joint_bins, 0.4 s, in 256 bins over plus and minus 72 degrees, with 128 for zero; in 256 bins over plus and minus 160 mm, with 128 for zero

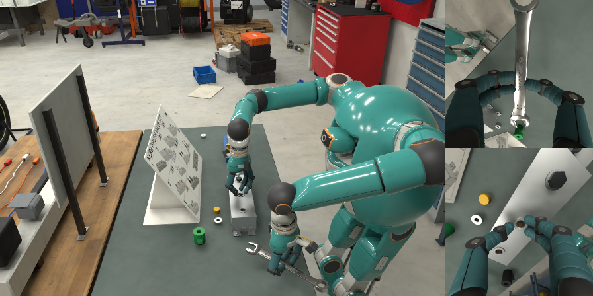R joints 92 28 -65 80 -95 96 41, 489 2 80, 0 0 -100, -88 -47 0, 16, tips 0 -17 145, 12 16 147, -12 17 147. L joints 117 79 -120 89 -58 73 56, 461 375 102, -11 -9 -99, 79 59 -14, 12, tips 0 17 130, 12 -13 131, -12 -12 131. Torso joints 478. Base. Camera 732 1007 830, -16 -86 -49, -98 20 -4

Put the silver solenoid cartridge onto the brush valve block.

129 132 130 131 130 130 129 56 128 124 128 128 132 128 128 131 128 128 128 128 128 128 128 128 0 128 128 128 128 128 128 128 128 128 128 128 128 128
